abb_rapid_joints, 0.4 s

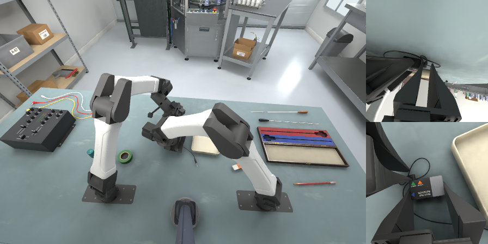R joints 65 42 85 52 125 -97, 365 42 17, 53 -22 -82, -33 -94 4, 60. L joints 22 36 85 59 46 -88, 410 65 17, -26 -64 -72, 94 -35 -3, 15. Camera -84 3 640, 63 3 -78, 5 -100 0
T_ROB_R: MoveAbsJ [65.3,41.7,84.9,52.0,125.2,-96.5], vmax, fine, tool0;
T_ROB_R: g_MoveTo 59.8;
T_ROB_L: MoveAbsJ [22.1,35.7,85.2,59.2,46.2,-87.5], vmax, fine, tool0;
T_ROB_L: g_MoveTo 15.4;

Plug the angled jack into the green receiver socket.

T_ROB_R: g_MoveTo 49.8;
T_ROB_L: MoveAbsJ [22.1,35.7,84.9,60.0,46.4,-87.5], vmax, fine, tool0;
T_ROB_L: g_MoveTo 20.5;
